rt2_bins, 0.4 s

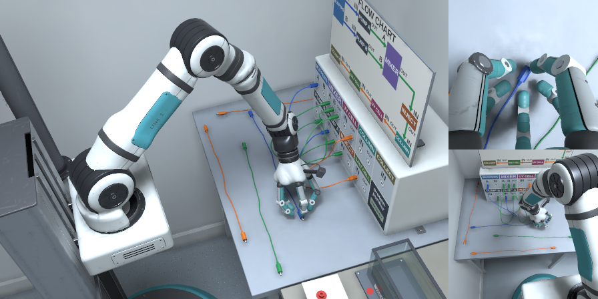R 536 -1 23, -3 -50 -87, -94 32 -15, 39, tips 0 -29 147, 26 -8 147, 16 22 147, -15 21 146, -25 -9 146. Camera 163 -771 1170, 16 68 -72, 94 -33 -10

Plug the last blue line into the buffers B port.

0 129 134 134 128 128 128 186 128 128 128 127 128 127 128 128 128 127 129 128 126 128 128
